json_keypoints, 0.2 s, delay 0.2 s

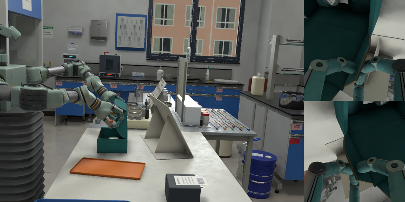R 637 -113 1019, 71 37 -60, 22 69 69, 1, tips 0 -7 132, 12 5 132, -3 2 132. L 634 133 1018, 72 -35 -60, -24 68 -69, 7, tips 0 18 128, 7 0 130, -6 6 128. Base. Camera 704 -1581 1389, 6 98 -17, 100 -5 5
{"right": {"points": [551.9, -157.8, 1090.8, 634.9, -120.3, 1012.0, 639.4, -106.1, 1026.1], "thumb": [0.0, -7.1, 132.0], "index": [12.5, 5.4, 131.6], "middle": [-3.4, 2.3, 132.0]}, "left": {"points": [548.3, 175.6, 1089.9, 631.1, 142.6, 1008.4, 637.6, 124.0, 1027.1], "thumb": [0.0, 18.3, 128.1], "index": [7.3, 0.1, 130.0], "middle": [-6.5, 6.5, 128.3]}, "base": [0.0, 0.0, 0.000]}

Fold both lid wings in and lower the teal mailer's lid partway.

{"right": {"points": [525.6, -126.2, 1078.5, 618.9, -100.5, 1006.4, 625.5, -84.9, 1024.9], "thumb": [0.0, 6.7, 120.3], "index": [-6.3, -3.3, 115.6], "middle": [15.8, -9.1, 112.1]}, "left": {"points": [522.6, 143.3, 1076.8, 614.3, 122.4, 1000.1, 624.3, 100.0, 1026.8], "thumb": [0.0, 9.3, 124.2], "index": [-17.0, 10.7, 112.0], "middle": [17.6, 10.1, 113.5]}, "base": [-0.2, 0.0, 0.000]}
